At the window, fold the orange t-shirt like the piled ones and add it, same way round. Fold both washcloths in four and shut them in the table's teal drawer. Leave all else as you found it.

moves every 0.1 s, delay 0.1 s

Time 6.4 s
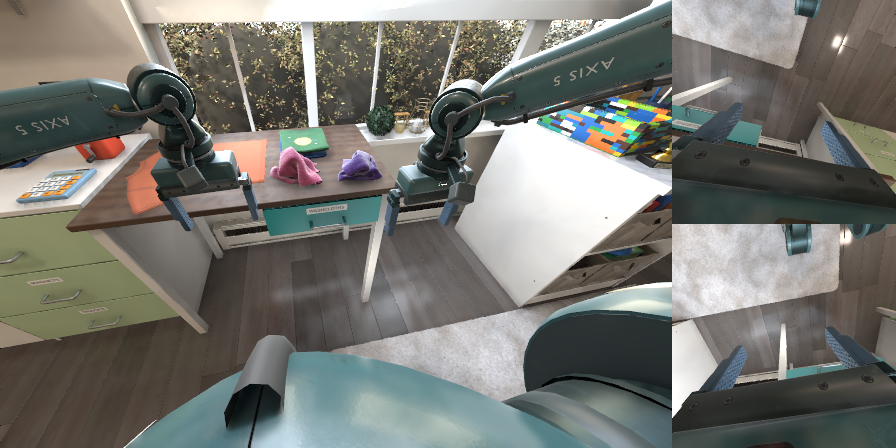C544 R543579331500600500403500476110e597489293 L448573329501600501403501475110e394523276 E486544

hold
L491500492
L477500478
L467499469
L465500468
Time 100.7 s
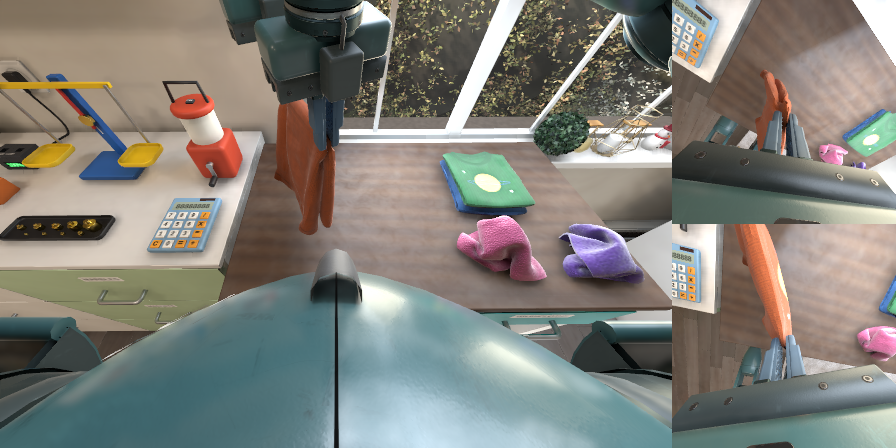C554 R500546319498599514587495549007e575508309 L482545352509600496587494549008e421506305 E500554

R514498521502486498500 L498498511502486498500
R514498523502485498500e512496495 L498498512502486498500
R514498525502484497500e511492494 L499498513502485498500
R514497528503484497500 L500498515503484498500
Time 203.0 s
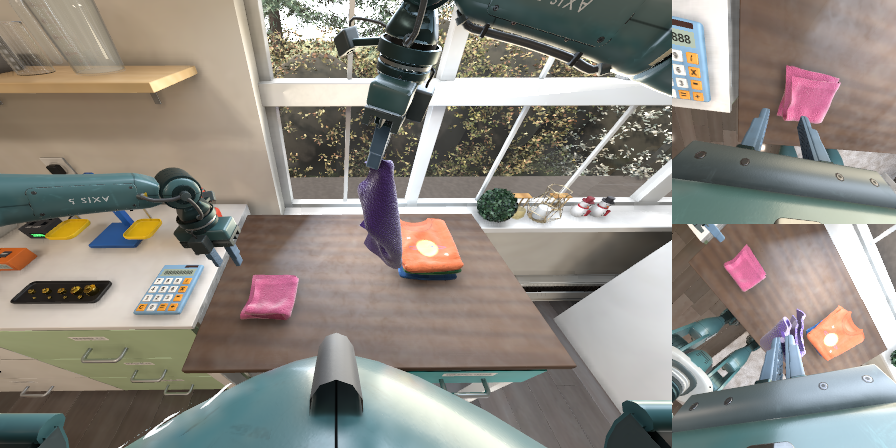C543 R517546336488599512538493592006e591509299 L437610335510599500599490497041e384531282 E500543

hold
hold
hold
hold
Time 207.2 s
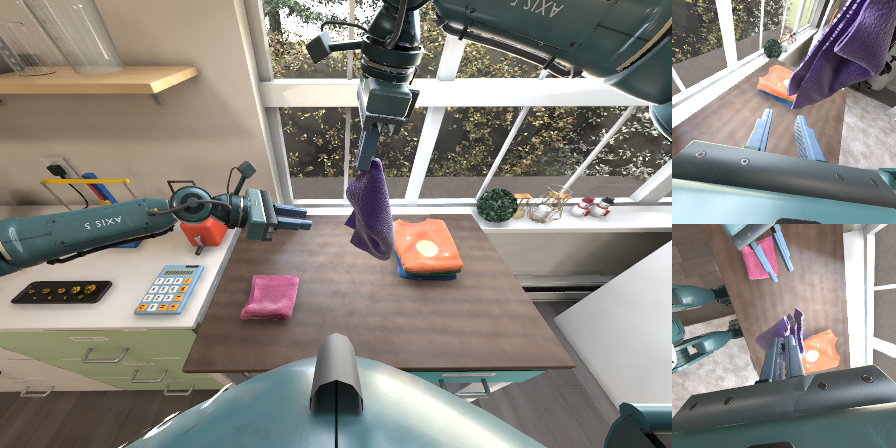C543 R513546336488599512499488599006e587511302 L487583346585542532535500406032e383549281 E500543

L520507507501504499500
L520507506501504499500e516509515
L519507506500504498500e515509513
L517506505500504498500e514510511
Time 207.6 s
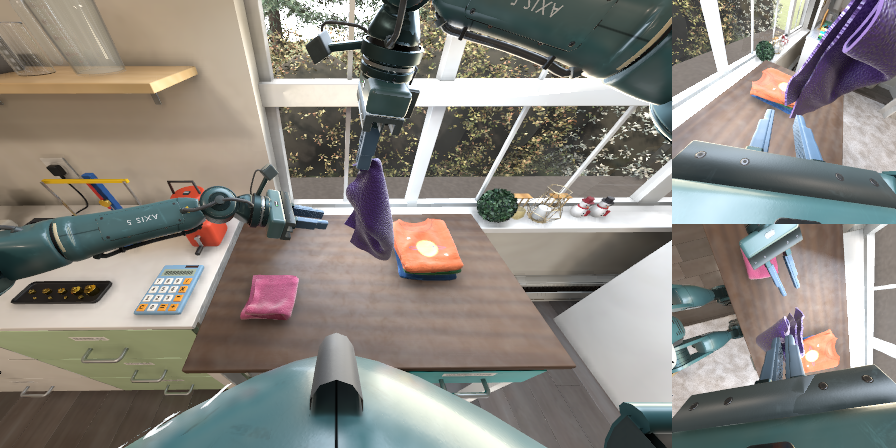C543 R513546336488599512499488599006e587511302 L497587349588539526528500404028e392555289 E500543

L516505504e513509509
L515506504e512505509
L514506504501500500500
L513506504
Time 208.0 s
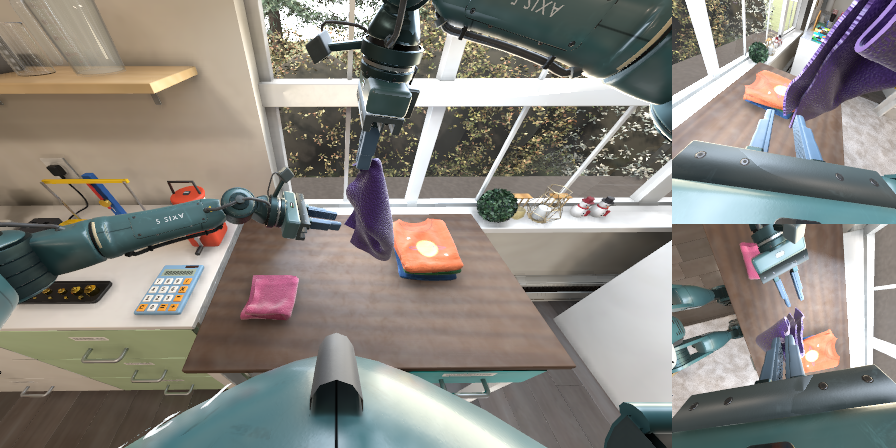C543 R513546336488599512499488599006e587511302 L504589351590538523525499403028e396558292 E500543

L513505504
L512505503
L511505502
L510505502
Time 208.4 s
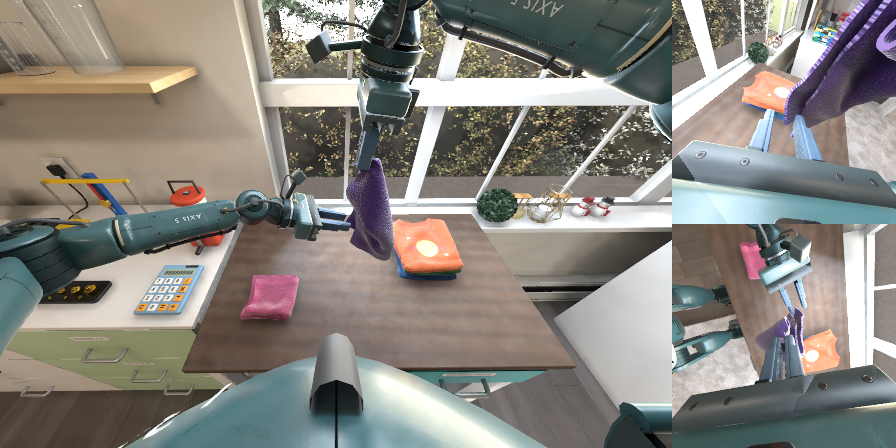C543 R513546336488599512499488599006e587511302 L510592352590537523525500403028e401559296 E500543

L507503502
L503501501
hold
hold
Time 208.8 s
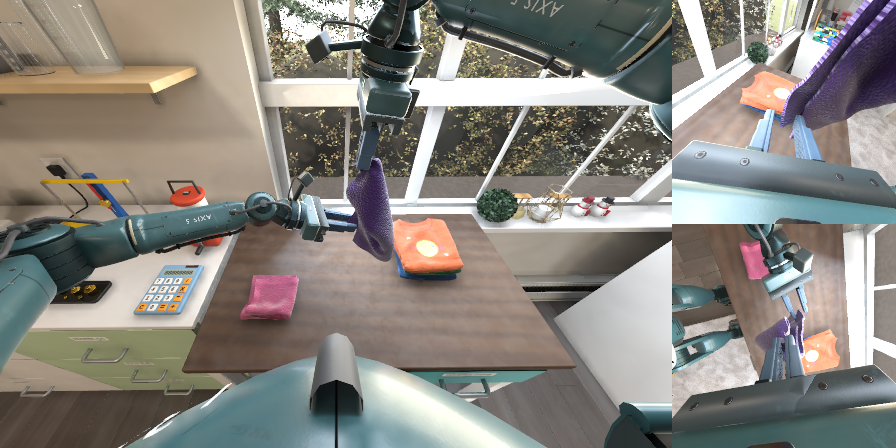C543 R513546336488599512499488599006e587511302 L512593353590537523525500403028e403560297 E500543

L500500500500500500491
hold
hold
hold
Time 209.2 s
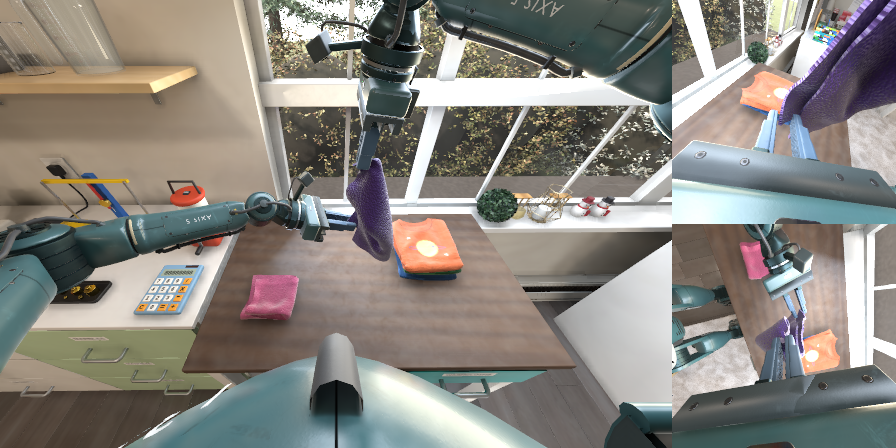C543 R513546336488599512499488599006e587511302 L512593353590537523525500403019e403560297 E500543

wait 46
L500500500500500500492
hold
L501500500
hold
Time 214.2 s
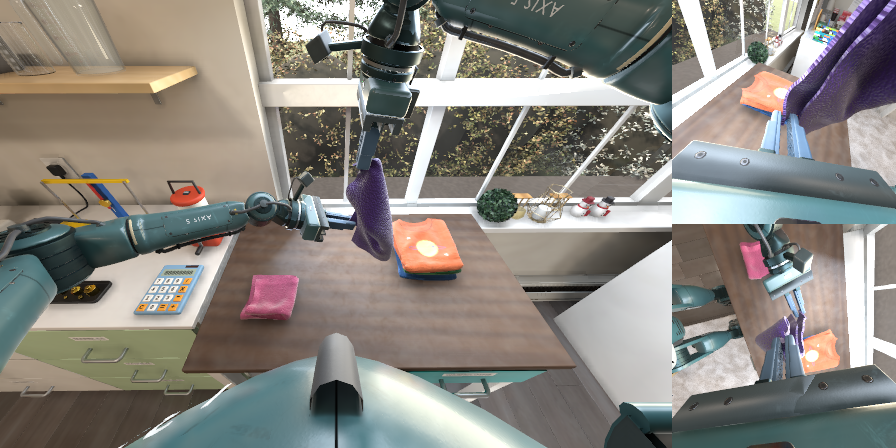C543 R513546336488599512499488599006e587511302 L512593353590537523525500403011e403560297 E500543

L500500500500500500497
L501501500
L502501501500500500495
L503501501
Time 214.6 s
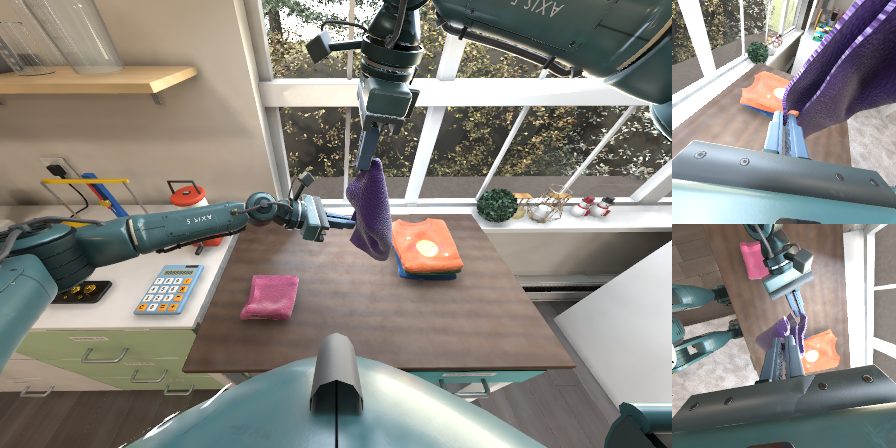C543 R513546336488599512499488599006e587511302 L513593353590537523525500403006e403560297 E500543

L502501500
L501501500
hold
hold
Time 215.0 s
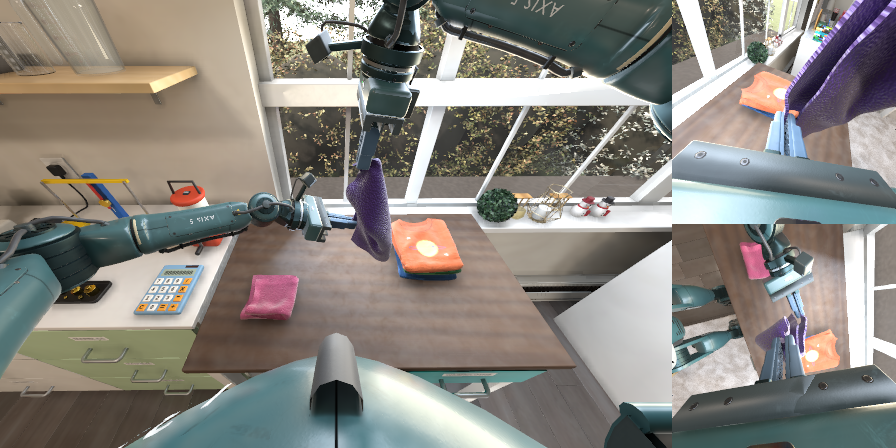C543 R513546336488599512499488599006e587511302 L514594353590537523525500403003e404560297 E500543

hold
hold
hold
hold
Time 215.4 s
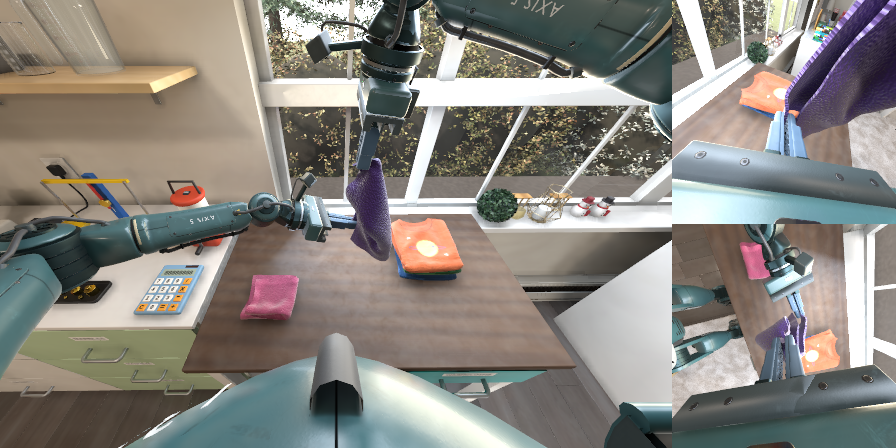C543 R513546336488599512499488599006e587511302 L514594353590537523525500403003e404560297 E500543

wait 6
R503502500501493500500 L492496499499501503500
R506505500502486500500 L484493498499502506500
R507506500502483499500 L481491498499502508500
R507506500502483499500 L482492497499502508500
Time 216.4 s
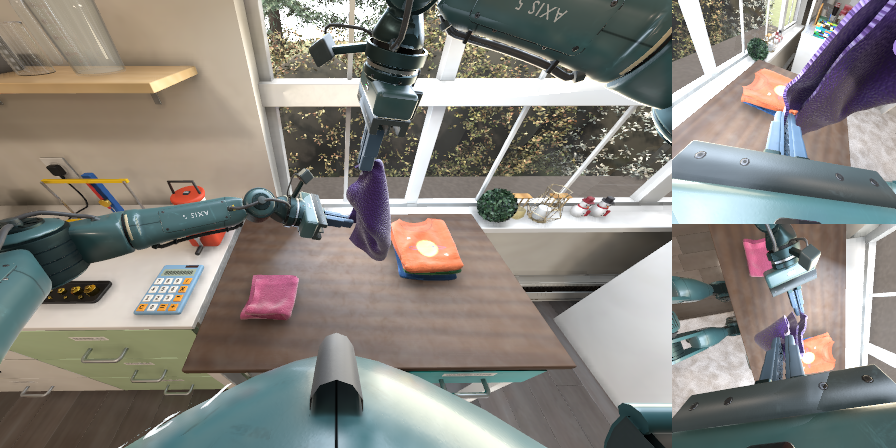C543 R514547336487598512489487598006e589512302 L510592353588541522524500403003e402557297 E500543

R507506500502483499500 L482491497499502508500
R507506500501483499500 L482492496499502508500
R507506500501484499500 L484492496499502508500
R507505500502484500500 L484491497499502508500
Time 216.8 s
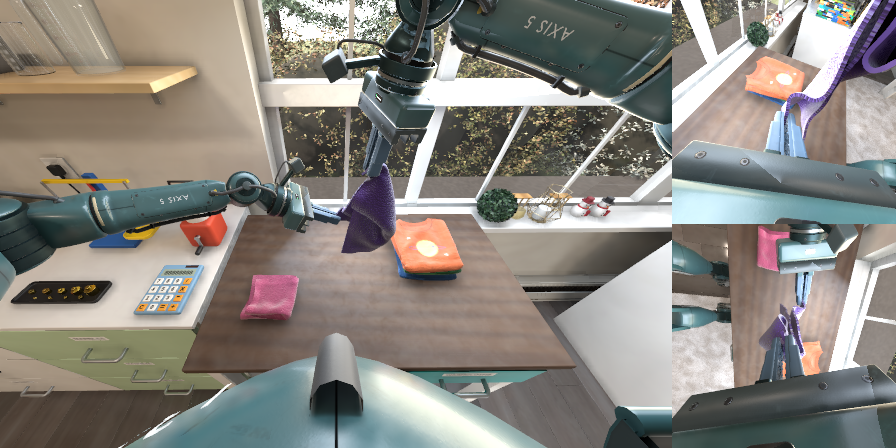C543 R517550336486598511464485592006e592515301 L502588351583552519521502402003e398548296 E500543

R507505500502483500500 L485492496499502508500
R508506500502483499500 L486492496499502508500
R507506500502483499500e507503497 L488492496499503507500
R507506500502483499500 L489492496499503507500
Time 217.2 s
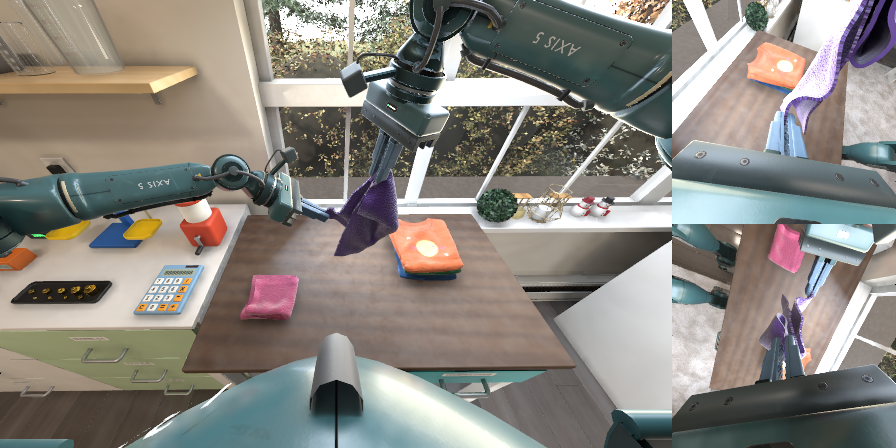C543 R520552336484598509440483578006e596519300 L495584350576563516518503402003e395540294 E500543

R508506500502483499500 L491492496499502508500e499483499
R508506500502484499500 L492492496499502508500e501482500
R507506500502484499500 L494492496499502508500
R507506500501483499500 L496492496499502508500
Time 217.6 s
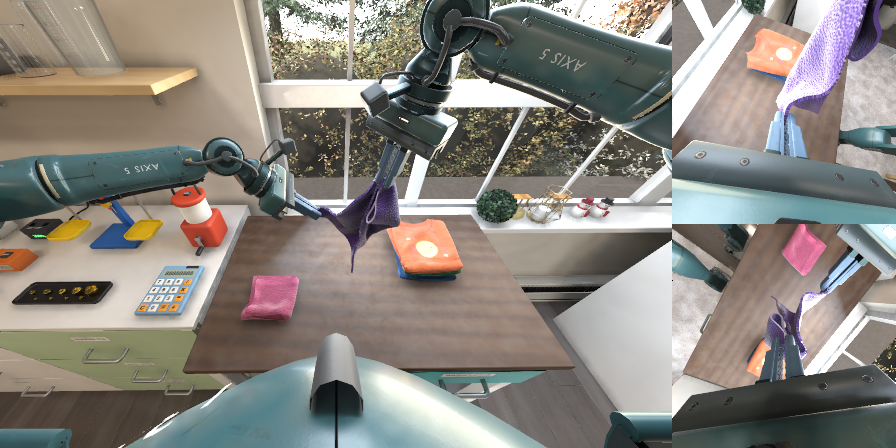C543 R524555336483598508422482560006e599522300 L491581348569571512514503401003e395533294 E500543

R507505500502483500500 L497491496499502508500
R507506500503483501500 L498492495499502508500
R507506500503483501500 L498492495499502508500
R507506500503483500500 L498492495499503508500
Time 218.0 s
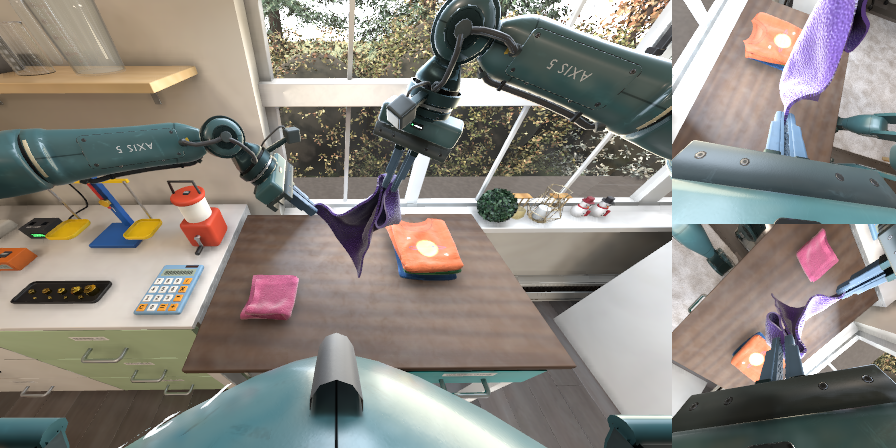C543 R527558336480598506410480538005e602525298 L490577346560579510511503401003e398527295 E500543

R507505500503483500500 L498493495498503507500
R507505500503483500500 L498492495499502507500
R507506500503483500500 L498492494499502508500
R508506500503484501500 L498492494499502508500
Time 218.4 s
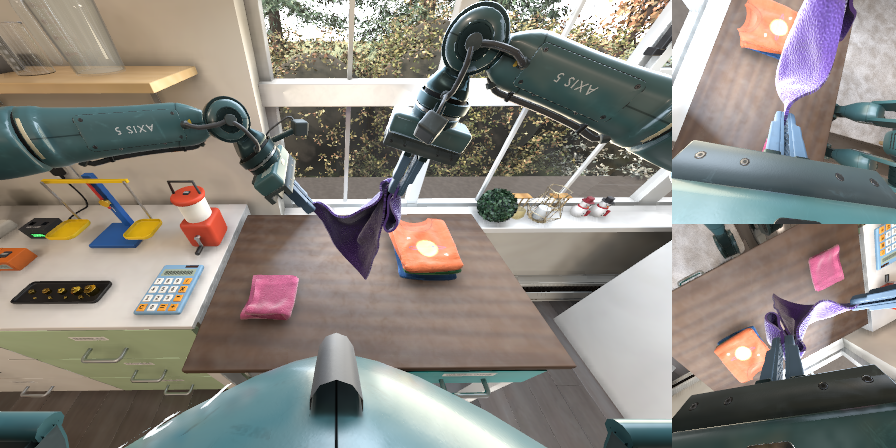C543 R529560336479598505404479516005e604527297 L489574344553585507508503400003e400524296 E500543

R507506500503484501500 L498492494499502508500
R507506500503483500500 L498492493499502508500
R507505500503483500500 L498492493499502508500
R507505500503483500500 L498493493499502508500
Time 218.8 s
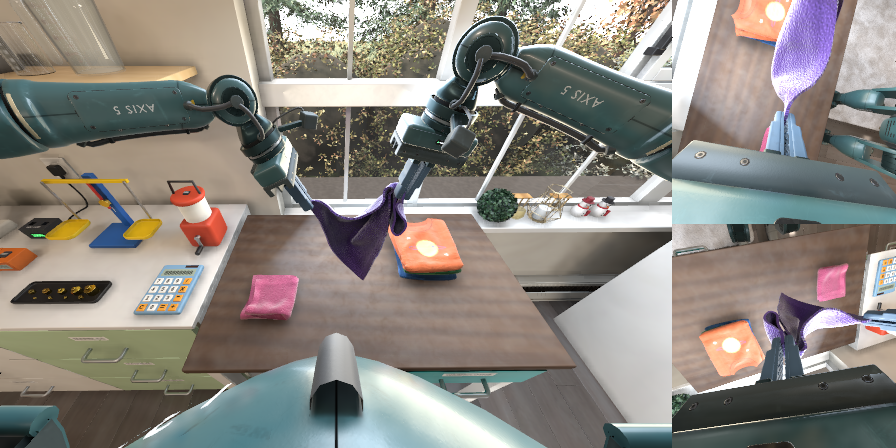C543 R533563336477597503403478487005e608531295 L488570341541591504505502400003e404517297 E500543

R507506500503483500500 L499492493499502508500
R508506500503483500500e505503496 L499492493499502507500
R508506500503483501500e506502495 L499492492499502507500
R507505500503485501500 L498493492499502507500
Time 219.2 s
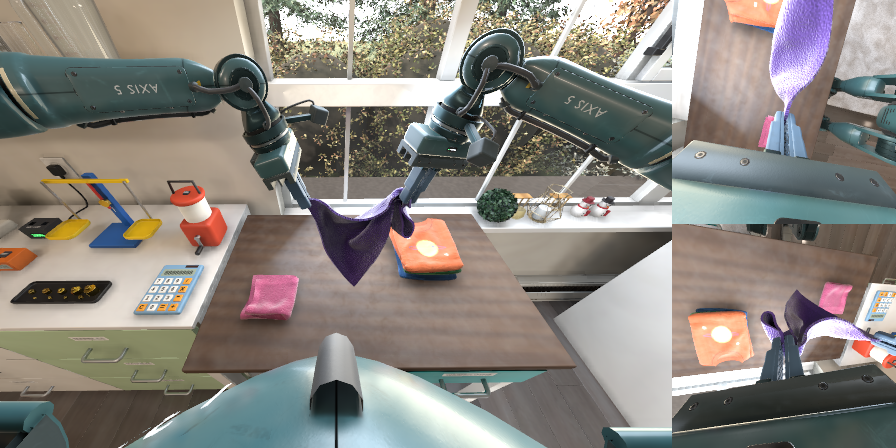C543 R536565336476597501410478462005e610532294 L488567337530595501502501400003e407512297 E500543

R504503500501491500500 L499495495499502505500
R501501500500496500500
R499500500500499500500
hold
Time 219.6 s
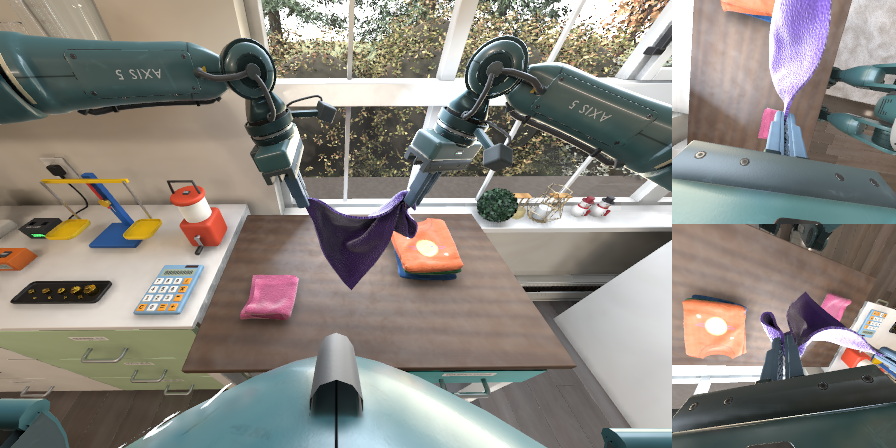C543 R538566336475597500415478452005e610533293 L487565336524597500500500400003e409511298 E500543

hold
hold
L500501500
L501501500
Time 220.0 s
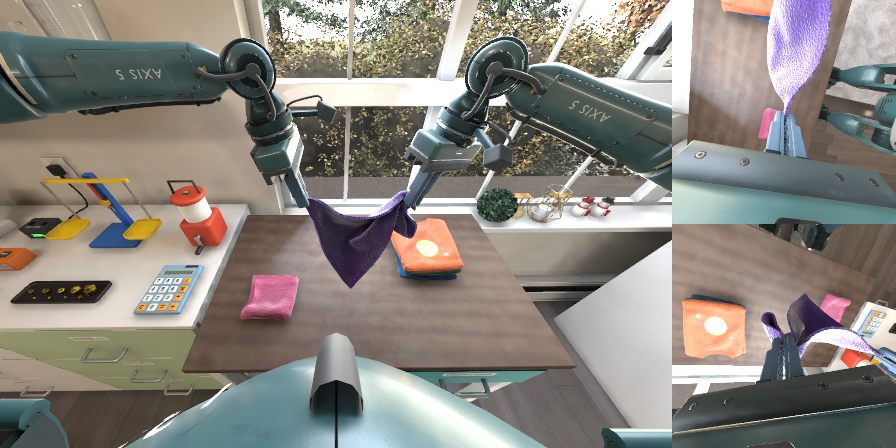C543 R537566336475597500415478452005e611533293 L487565336525597500500500400003e409511298 E500543

hold
hold
hold
hold
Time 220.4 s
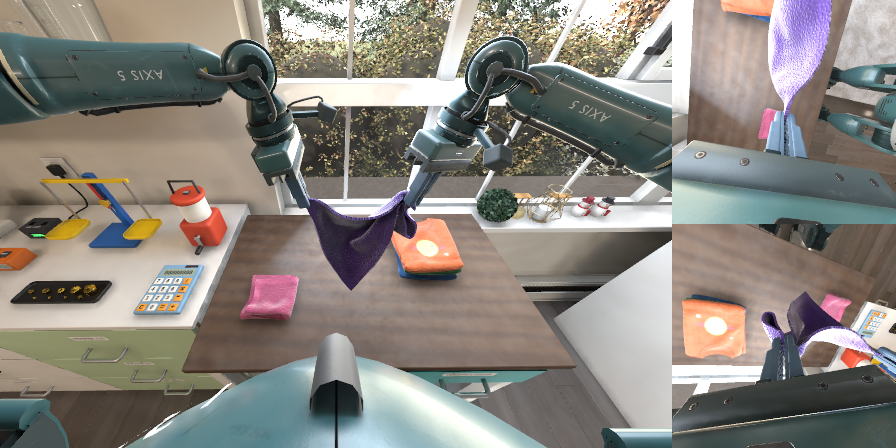C543 R537566336475597500415478452005e611533293 L488565336525597500500500400003e409511298 E500543

hold
hold
R499507500499504502500 L503496500501500500500
R498514501497507504500 L506492500
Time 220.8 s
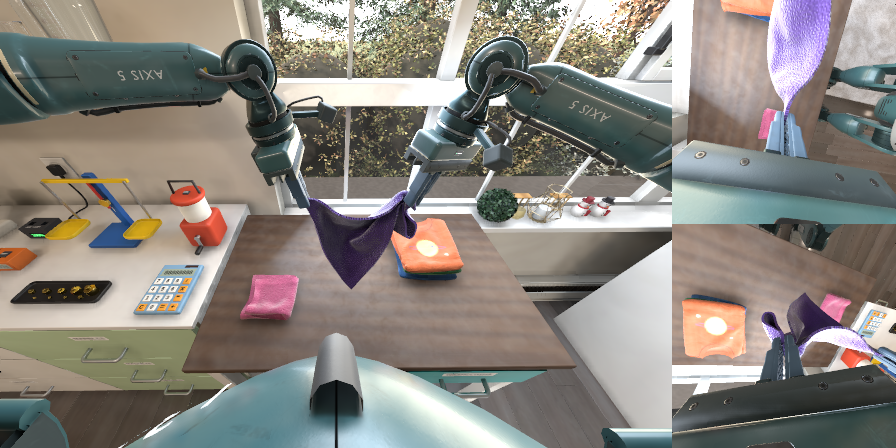C543 R537566336475597500415478453005e611534293 L488565336525597500500500400003e410511298 E500543

R498516501496509505500 L508489501502500501500
R497515501496509505500 L509488502
R497515501496509505500 L509486502502499501500e510488500
R497514501496509505500 L510486501502499501500
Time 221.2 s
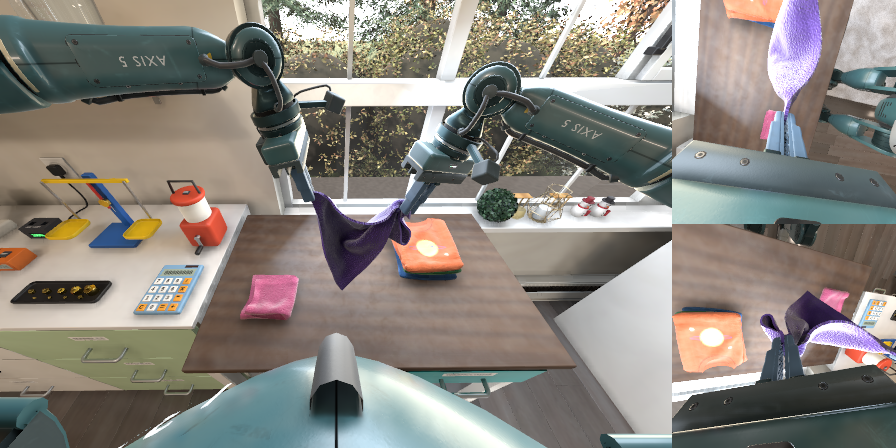C543 R536573336468595498411470465005e613538292 L491560336524597502501502400003e413507298 E500543

R498512501496510505500 L510485501502499501500
R498511501496510505500 L511485501502500501500
R498510501496509505500 L511485502503500501500
R498509500496509505500 L511485502503500501500
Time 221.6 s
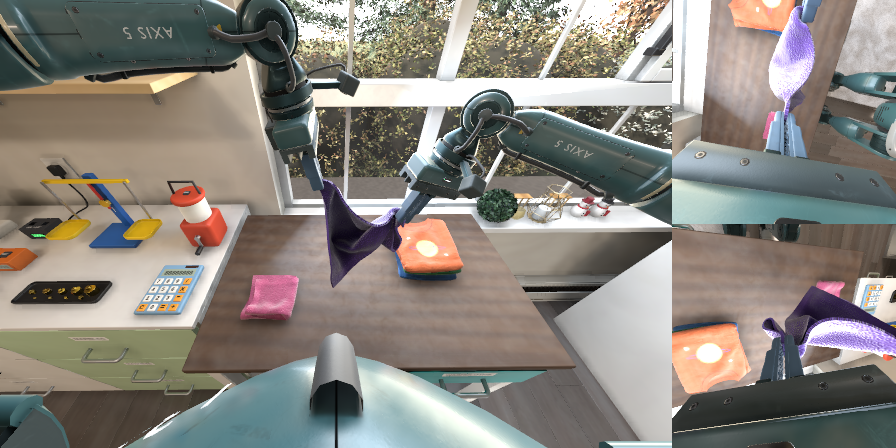C543 R535579337461592498410461480005e614542290 L496554337522597506501506400003e418503298 E500543

R498508500496509505500 L511485501
R498507501496509505500 L511485501502499500500
R498506501496510505500 L509486502503499501500
R498504501496510505500 L508487502
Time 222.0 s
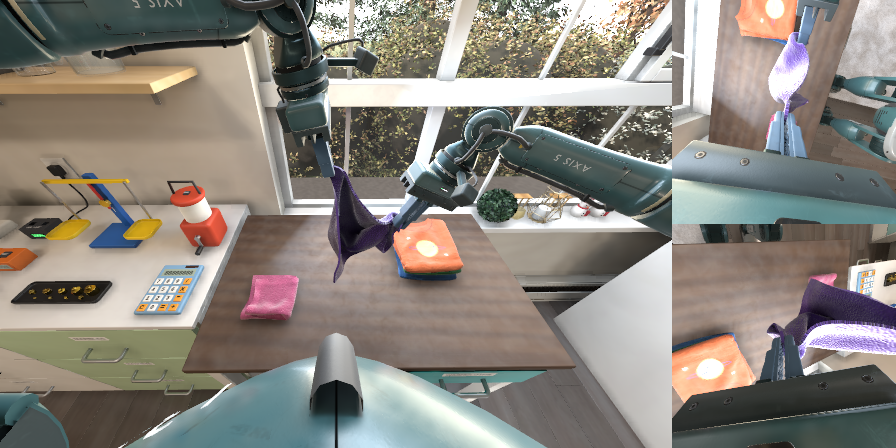C543 R534583337454589498411454495005e616544288 L501548337521597509502509400003e423500298 E500543

R499502500496509505500 L508489501502500501500
R499501501497508505510 L507491501
R500501501498505503509 L504494500
R500500500499502501500 L501498500501500500500
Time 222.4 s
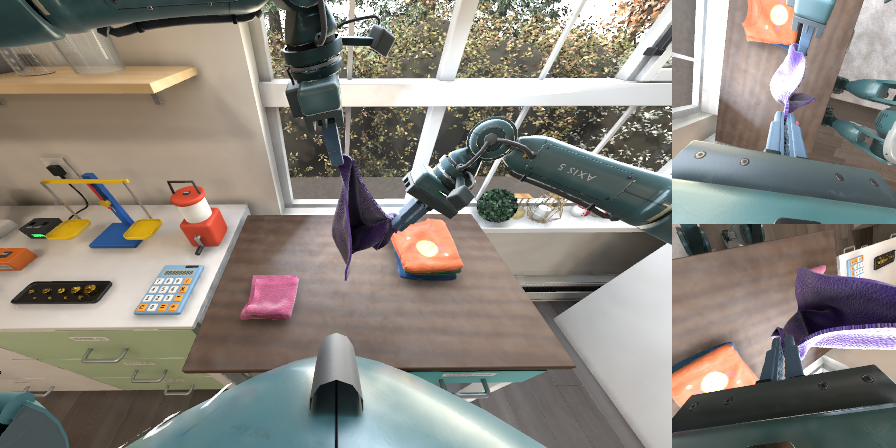C543 R534584337448585500415448509013e618546286 L504543338520597511502511401003e426498298 E500543

hold
hold
hold
hold
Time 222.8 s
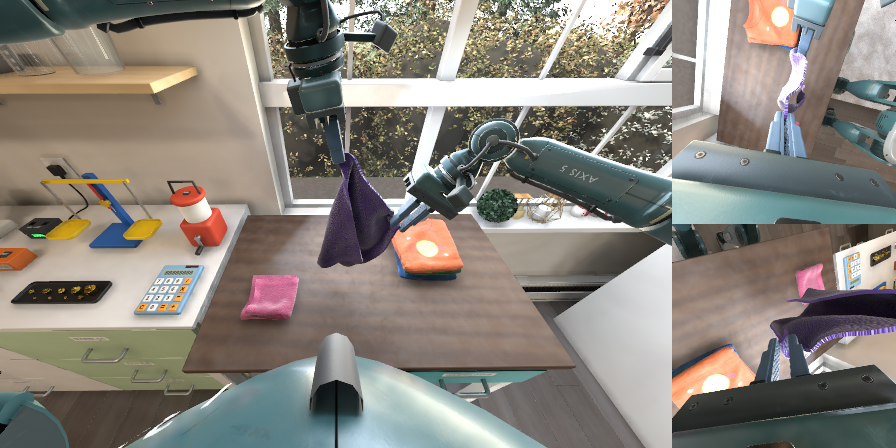C543 R534583337448585500415448510014e618546286 L504543338520597512503512401003e426498298 E500543

hold
hold
hold
hold
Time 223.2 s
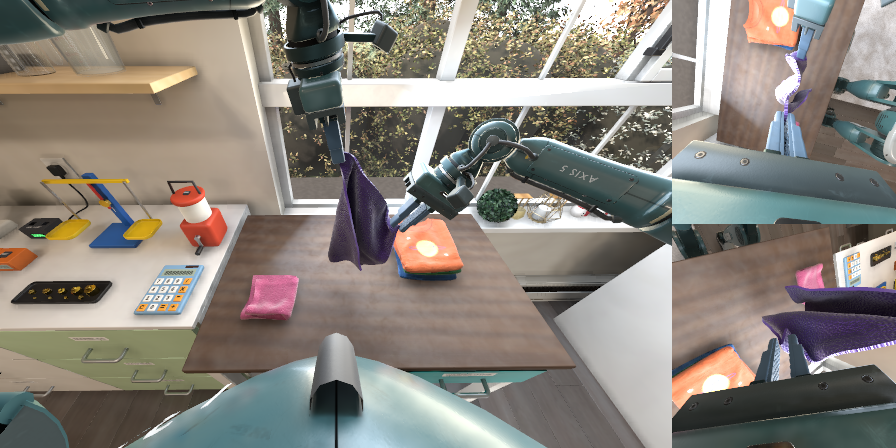C543 R534583337448585500415448510014e618546286 L504543338520597512502512401003e426498298 E500543

hold
hold
hold
R500501500500500500513
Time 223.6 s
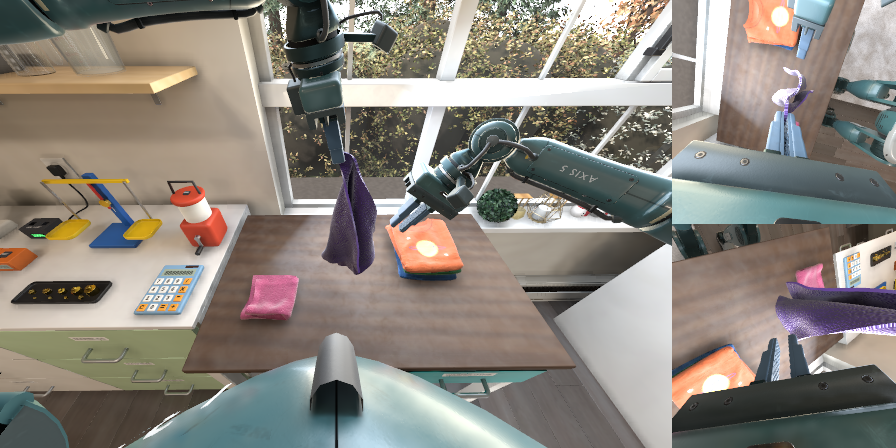C543 R534583337448585500415448510014e618546286 L504543338520597512503512401003e426498298 E500543

hold
R500500500
hold
R500500500500500500513
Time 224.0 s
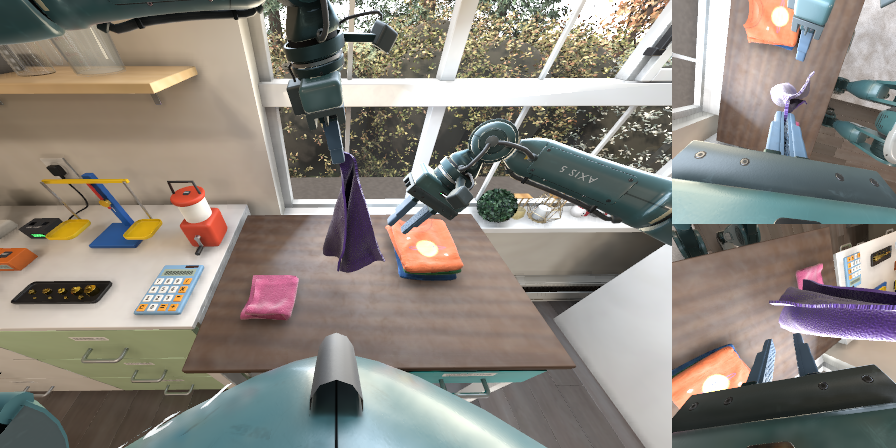C543 R534584337448585500415448510027e618546286 L504543338520597512503512401003e426498298 E500543

hold
hold
hold
R500500500500501501500
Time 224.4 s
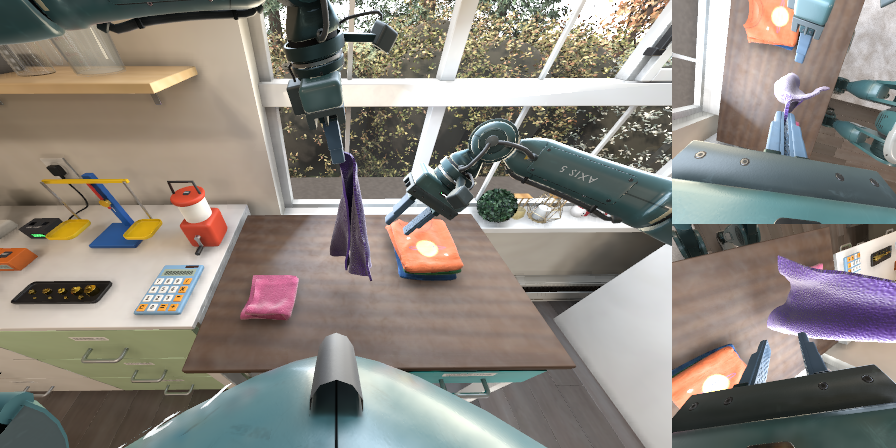C543 R534584337448585500415448510040e618546286 L504543338520597512503512401003e426498298 E500543

R501499500498504503500
R502498499495508506500
R505498499494509508497
R508499499494510509500
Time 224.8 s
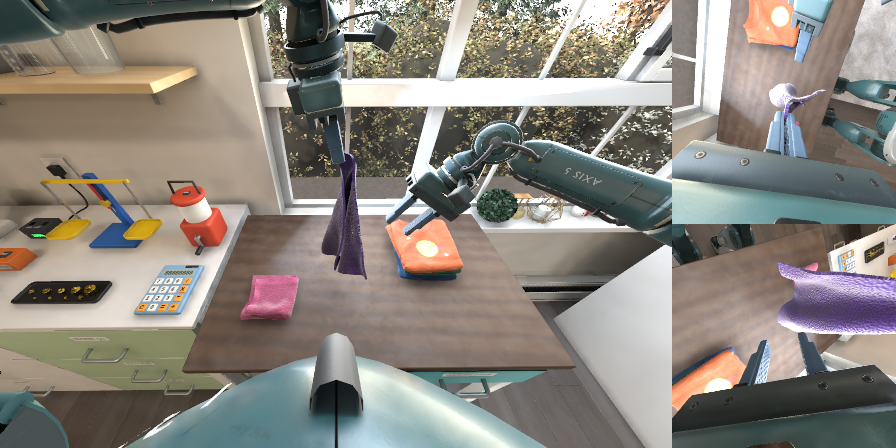C543 R534583337443582500420444519040e620547283 L504543338520597512502512401003e426498298 E500543

R511499499494510508500
R513499498495509508500
R516499497495509508500
R519499497494510508500
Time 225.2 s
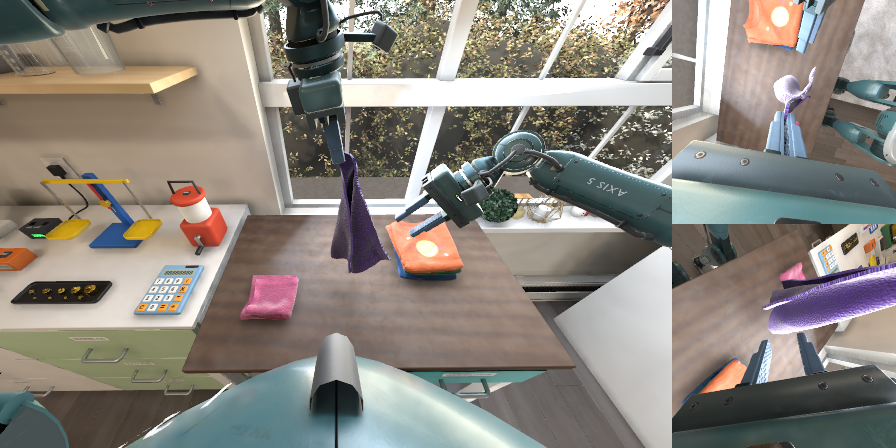C543 R539583336433574503431436535037e625549275 L504543338520597512503512401003e426498298 E500543

R521498498494510508497
R522499498494509508500
R524499497494510508500
R523499497495509508500
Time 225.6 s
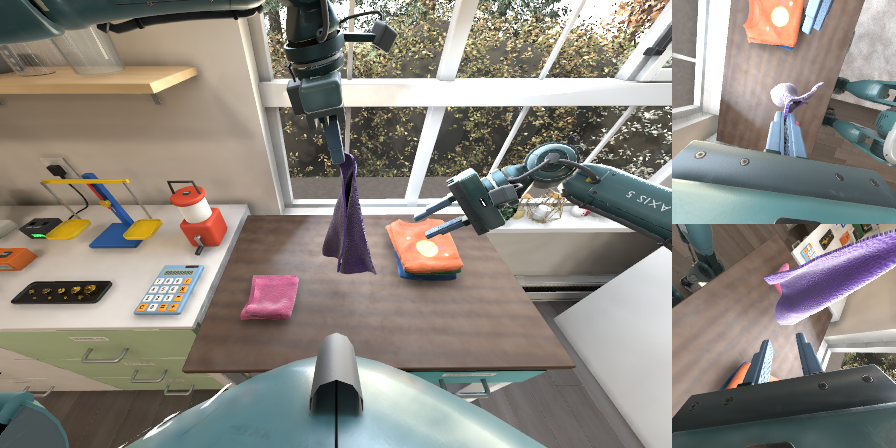C543 R547582335426567506443433548034e629549268 L504543338520597512503512401003e426498298 E500543

R515499498497505505500
hold
hold
L500500500
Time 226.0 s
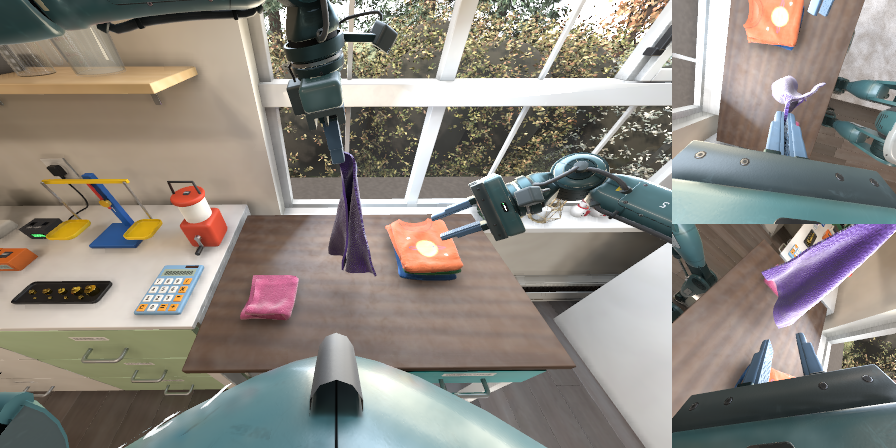C543 R554582335422562510453432556034e632548262 L504543338520597512503512401003e426498298 E500543

hold
hold
hold
hold
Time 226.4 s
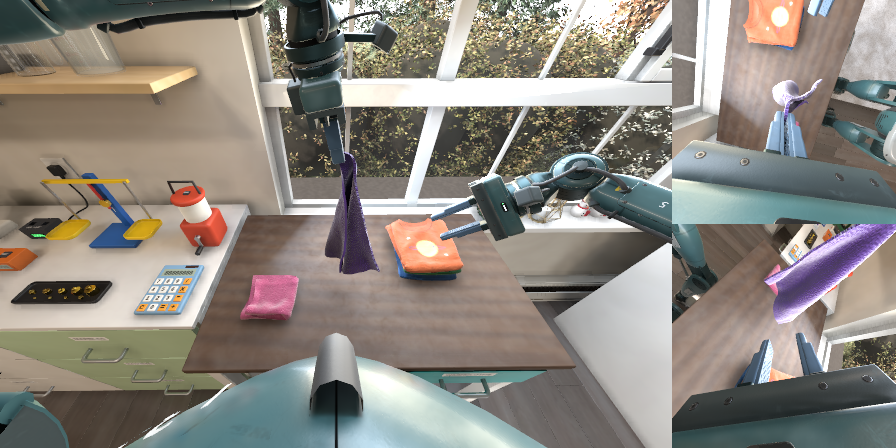C543 R554582335422562510453432556034e632548262 L504543338520597512503512401003e426498298 E500543

hold
hold
hold
hold
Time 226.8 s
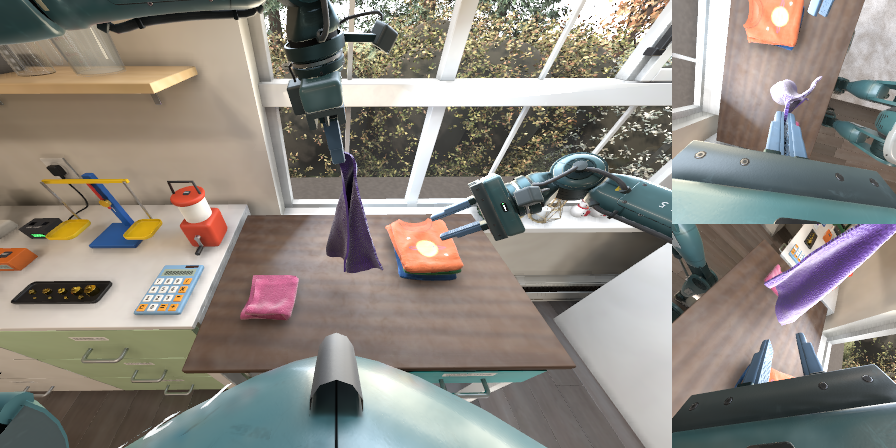C543 R554582335422562510453432556034e632548262 L504543338520597512502512401003e426498298 E500543

hold
hold
hold
hold
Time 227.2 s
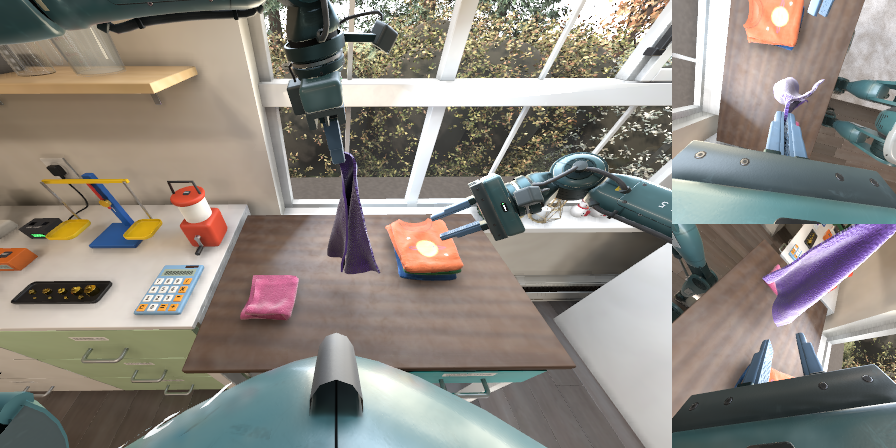C543 R554582335422562510453432556034e632548262 L504543338520597512502512401003e426498298 E500543

hold
hold
hold
hold
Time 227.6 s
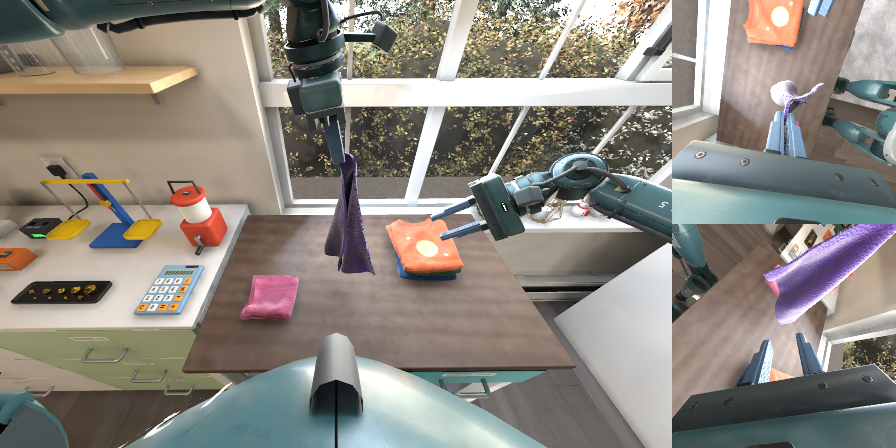C543 R554582335422562510453432556034e632548262 L504543338520597512502512401003e426498298 E500543

hold
hold
hold
hold
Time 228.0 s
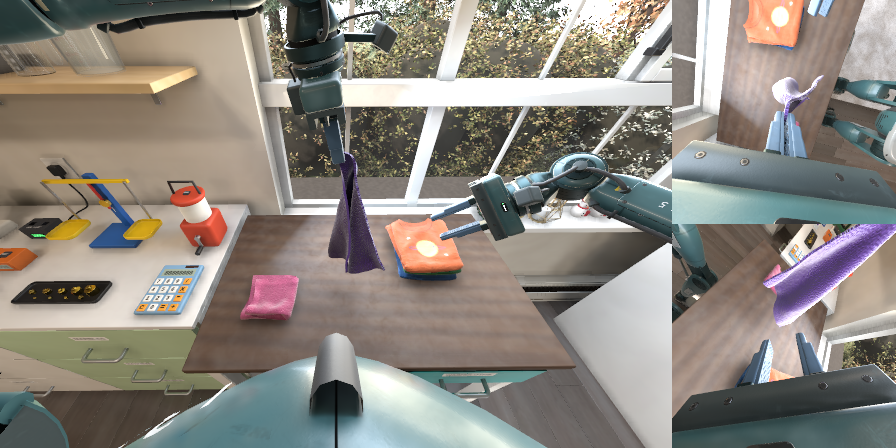C543 R554582335422562510453432556034e632548262 L504543338520597512503512401003e426498298 E500543

hold
hold
hold
hold
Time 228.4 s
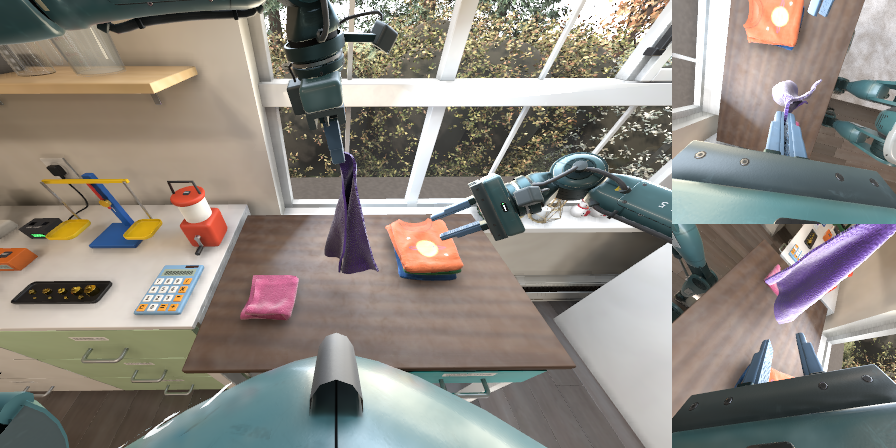C543 R554582335422562510453432556034e632548262 L504543338520597512503512401003e426498298 E500543

hold
hold
hold
hold
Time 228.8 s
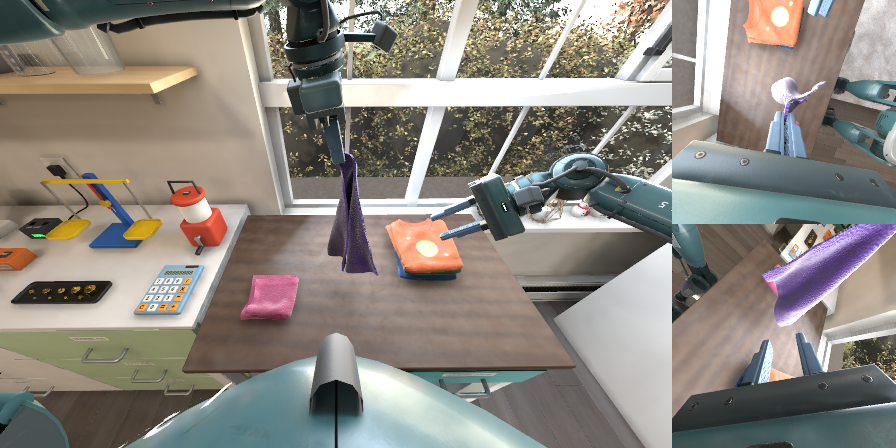C543 R554582335422562510453432556034e632548262 L504543338520597512503512401003e426498298 E500543

hold
hold
hold
hold
